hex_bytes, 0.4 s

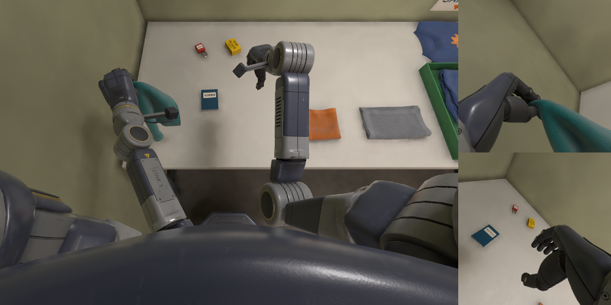R 80 557 466, -2 100 8, -26 -9 96, 54, tips 15 12 124, 21 81 125, 4 81 125, -13 81 122, -28 84 109. L -283 523 414, -27 71 66, 26 71 -66, 0, tips 14 -41 125, 24 -53 126, 5 -53 126, -13 -47 121, -28 -49 110. Base. Head 0 69. Camera 852, 0 93 36, 100 0 0

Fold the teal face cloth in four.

7F88007F98008008006F88008008008008008008008008008008008008008008007FF7F37F5800800800FFF800800800800800800800800800800800800800800800800800800800800
